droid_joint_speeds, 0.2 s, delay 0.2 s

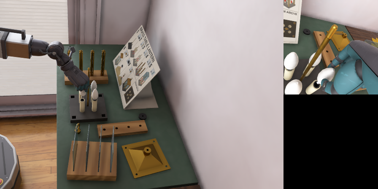R joints 18 85 72 -18 -51 44, 678 -231 959, 13 9 -99, 61 -79 1, 6, tips 15 29 121, 16 67 123, 7 33 70, -8 29 64, -17 31 56. Torso joints 697. Base. Camera 410 -1237 1906, 38 64 -67, 91 -39 15

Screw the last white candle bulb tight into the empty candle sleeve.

[0.00, 0.00, 0.000, 0.00, 0.00, 0.00, 1.00, 0.000, 0.000, 0.000, 0.000, 0.000, 0.000, 0.000, 0.000, 0.000, 0.000, 0.000, 0.000, 0.000, 0.000, 0.000, 0.000, 0.000, 0.000, 0.00]
